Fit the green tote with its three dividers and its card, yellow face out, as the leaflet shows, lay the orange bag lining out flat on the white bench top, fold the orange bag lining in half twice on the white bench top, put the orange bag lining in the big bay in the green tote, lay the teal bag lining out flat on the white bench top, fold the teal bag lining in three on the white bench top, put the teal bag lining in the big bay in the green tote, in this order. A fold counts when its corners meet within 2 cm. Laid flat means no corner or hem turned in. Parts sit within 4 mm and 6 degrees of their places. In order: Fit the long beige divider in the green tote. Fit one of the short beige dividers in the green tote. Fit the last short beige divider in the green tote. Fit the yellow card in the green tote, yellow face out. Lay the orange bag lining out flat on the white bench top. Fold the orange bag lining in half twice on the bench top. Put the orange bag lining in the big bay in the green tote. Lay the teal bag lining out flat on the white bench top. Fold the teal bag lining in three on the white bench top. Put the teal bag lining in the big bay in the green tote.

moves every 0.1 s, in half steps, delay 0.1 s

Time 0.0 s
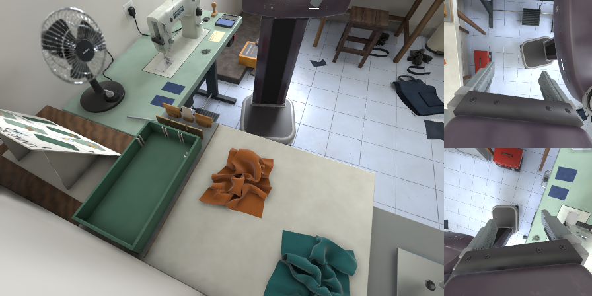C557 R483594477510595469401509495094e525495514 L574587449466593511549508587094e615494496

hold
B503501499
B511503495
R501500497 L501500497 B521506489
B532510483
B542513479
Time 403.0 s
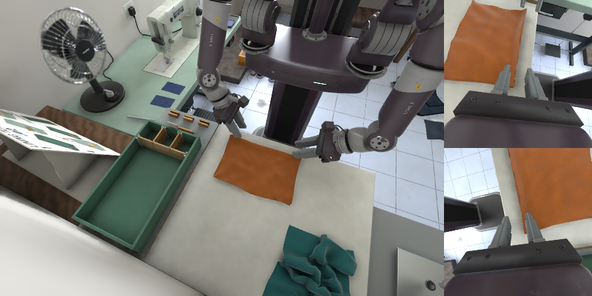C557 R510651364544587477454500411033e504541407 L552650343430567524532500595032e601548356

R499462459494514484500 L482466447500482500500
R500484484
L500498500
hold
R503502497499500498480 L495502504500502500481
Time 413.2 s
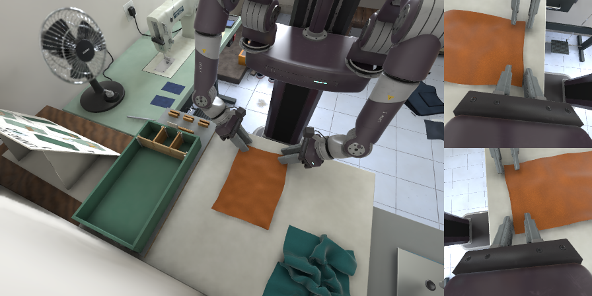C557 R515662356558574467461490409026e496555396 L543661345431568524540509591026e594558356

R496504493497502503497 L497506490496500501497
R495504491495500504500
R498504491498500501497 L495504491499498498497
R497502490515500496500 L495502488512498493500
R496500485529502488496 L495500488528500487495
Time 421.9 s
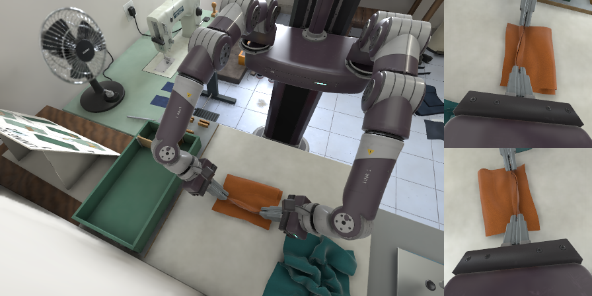C557 R494658309561575473460500408002e489581376 L522657296434569529541501591002e585584336

hold
R500500494 L503502500
R500502487500500500515 L503502497499500498514
R498502486 L502502493
R497502487500502500522 L499502490500498500521
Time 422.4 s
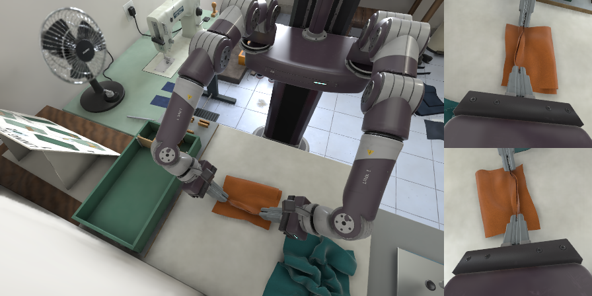C557 R494659307561575473460500408017e489584375 L522658296434569529541501591017e585586335

R494500484500506500500 L494500484500496500500
R492498478498512501500 L490500479500492500500
R488494471498516501500 L486494470500484500500
R487484469500520500500 L489486468498478501500
R496466498501522502500 L515470487500482503500
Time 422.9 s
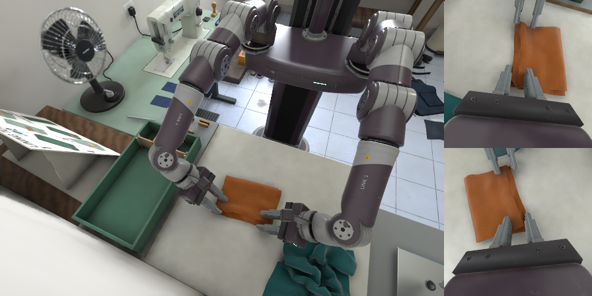C557 R491659301558575468452500412030e489588374 L520658289432569524533500594029e585590334

R507450536502524506500 L547454510500488503500
R517440570504526507500 L574448529501492504500
R521444581506524508500 L579454535504496505500
R514466557507514505500 L553472526
R505490522504504502500 L519490510
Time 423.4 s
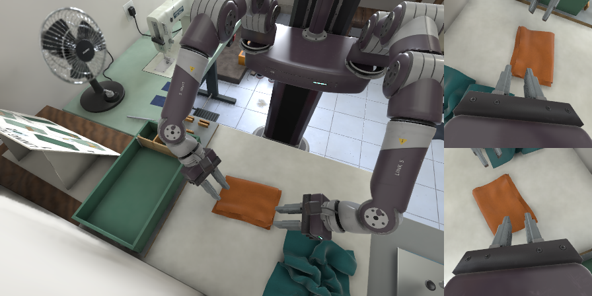C557 R494646313546578458434499425030e495559385 L534647293427566517524501597029e594570338

R498502501503500500500 L501500502502500499500
hold
hold
hold
L503498503
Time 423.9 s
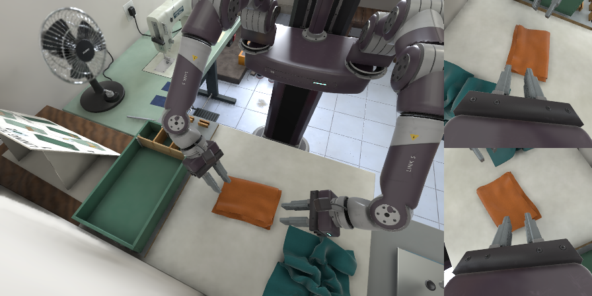C557 R494646313546579459433500425030e495558385 L534647293428567518524500597029e594570338

R503498503
hold
hold
hold
L508506469502500509486
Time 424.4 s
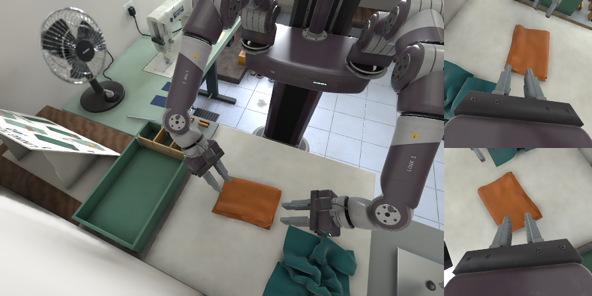C557 R494646313546579459434500425030e495558385 L535647293428567518524500597029e594570338

L514512436503500519471
L518518428504500520500
L517516433504500520500
L514512452503498516500
L508506478501498510500
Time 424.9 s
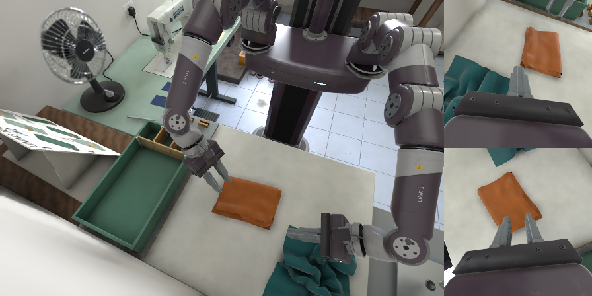C557 R494646313546579459433500425030e495558385 L538651278419555521525499597000e599598329

hold
L500496503
R500498503
R502502499500498500490 L493498514499500498500
R505510488500492500500 L472502542498502491500
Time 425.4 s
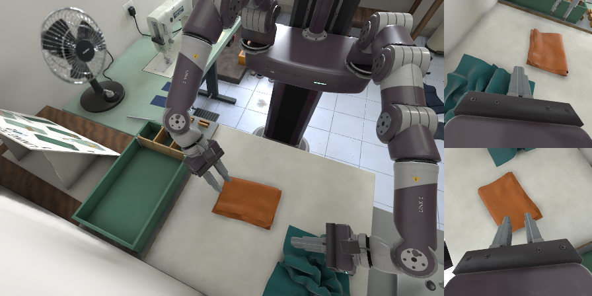C557 R494646314546579459434500425030e495559384 L539651276418553520524500597000e599599329

R507518481500486500485 L453502566494504484500
R508522478497484500500 L448502578493504482500
R509522479497484500491 L449504577493504482500
R509522479497484500500 L453506571495504481500
R506528482498488501500 L461512556496504485500
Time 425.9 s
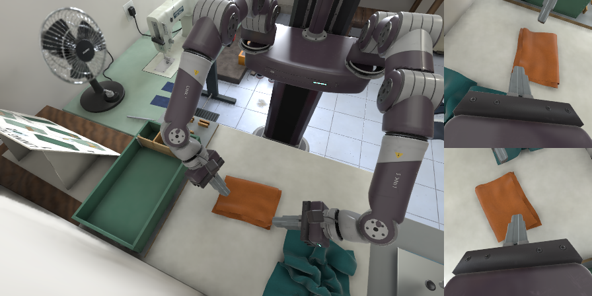C557 R496652308551579465444500417000e494569378 L526653293426564519526502596000e589578338

R504536486 L476522531498502491500
R502538490 L489530509
R499530493 L497526497
R499518496 L500520497
R500508500 Le496504485
